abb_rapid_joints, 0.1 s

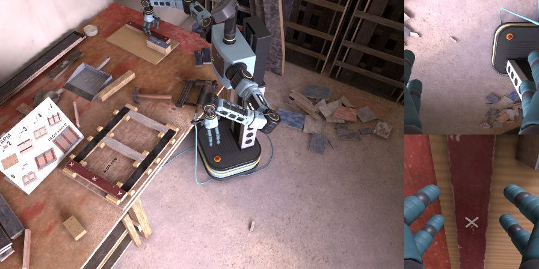R joints 56 87 -63 55 92 -83 -69, 353 -695 874, 0 0 -100, 80 60 0, 64, tips 19 -40 131, 19 41 131, -19 40 131, -19 -40 131. L joints -59 79 87 123 101 -116 115, 310 421 1043, 0 0 -100, 0 -100 0, 112, tips 19 66 131, 19 -66 131, -19 -66 131, -19 66 131. Torso joints 652. Base. Camera 650 1345 2382, -18 -56 -81, -95 32 -1
T_ROB_R: MoveAbsJ [56.3,86.5,-62.8,54.6,92.2,-83.5,-69.2], vmax, fine, tool0;
T_ROB_R: g_MoveTo 64.5;
T_ROB_R: Set_thumb [18.8,-40.1,131.3];
T_ROB_R: Set_index [18.6,40.6,130.9];
T_ROB_R: Set_middle [-18.6,40.4,131.0];
T_ROB_R: Set_ring [-18.6,-40.1,130.9];
T_ROB_L: MoveAbsJ [-59.0,79.1,86.6,123.1,100.7,-115.7,114.8], vmax, fine, tool0;
T_ROB_L: g_MoveTo 111.7;
T_ROB_L: Set_thumb [18.6,66.0,131.1];
T_ROB_L: Set_index [18.6,-66.1,131.0];
T_ROB_L: Set_middle [-18.6,-66.1,131.0];
T_ROB_L: Set_ring [-18.6,66.0,131.1];
Set_torso [652.3];
Set_base [0.0,0.0,0.0];

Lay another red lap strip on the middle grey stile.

T_ROB_R: MoveAbsJ [52.8,85.4,-64.7,53.4,94.8,-78.7,-69.8], vmax, fine, tool0;
T_ROB_R: g_MoveTo 64.8;
T_ROB_R: Set_thumb [18.8,-40.3,131.3];
T_ROB_R: Set_index [18.6,40.4,130.9];
T_ROB_R: Set_middle [-18.6,40.0,131.0];
T_ROB_R: Set_ring [-18.6,-40.4,130.9];
Set_base [-0.1,0.2,0.0];
